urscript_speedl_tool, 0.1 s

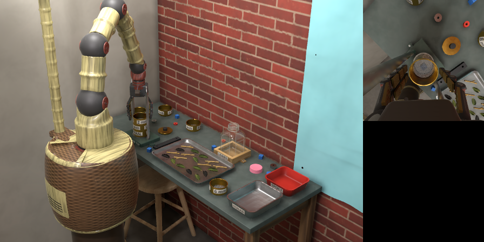R -218 1154 2367, 0 100 0, 100 0 4, 92. Base. Camera 2046, 0 45 89, 100 0 0

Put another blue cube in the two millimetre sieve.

speedl(in_tool([0.005, -0.001, -0.253, 0.00, 0.00, 0.00]), a=5)
rq_move(77)
set_base([0.000, 0.000, 0.00])
